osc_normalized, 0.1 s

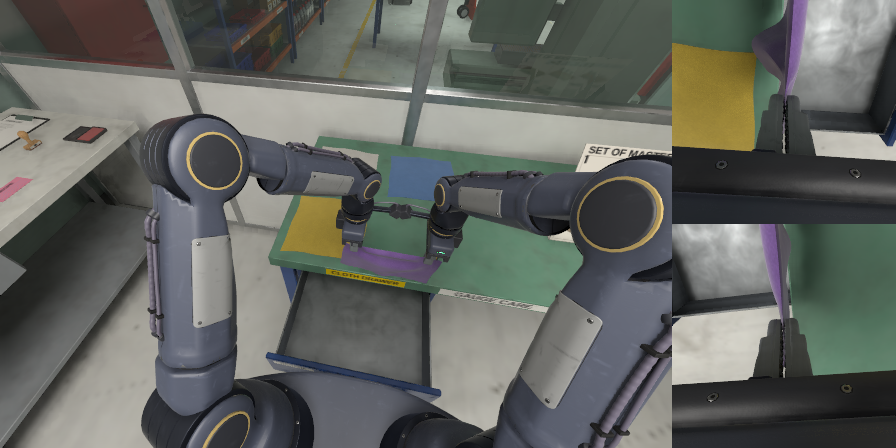R 467 -147 994, 0 0 -100, 100 -5 0, 2. L 474 40 992, 0 -1 -100, -100 4 0, 2. Base. Head 10 50. Camera 49 13 1586, 63 11 -77, 17 -98 0

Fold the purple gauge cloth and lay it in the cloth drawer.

[-0.071, 0.043, -0.016, -0.004, 0.011, 0.011, 1.00, -0.074, 0.037, -0.019, 0.000, 0.000, 0.000, 1.00, 0.000, 0.000, 0.000, 0.000, 0.000]
